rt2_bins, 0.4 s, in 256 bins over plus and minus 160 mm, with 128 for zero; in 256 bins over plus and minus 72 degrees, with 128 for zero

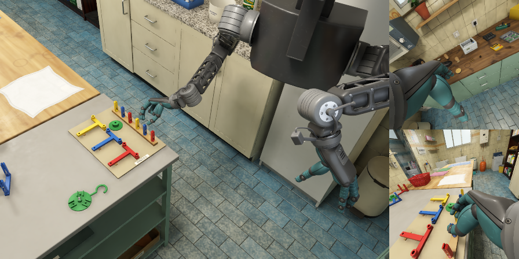R 266 -492 100, 65 -26 -72, -35 -94 2, 26, tips 15 26 124, 24 67 125, 6 68 125, -10 40 67. L 590 191 466, 5 -9 -99, -24 -97 7, 96, tips 15 12 123, 21 -106 124, 4 -106 125, -13 -107 122. Base. Camera 1172 71 1149, -65 -25 -72, -43 90 8

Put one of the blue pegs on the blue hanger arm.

0 131 126 121 128 127 128 187 128 130 128 128 126 128 128 126 128 128 128 127 128 128 128 128 128 128 0 128 128 128 128 128 128 128 128 128 128 128 128 128 128 128
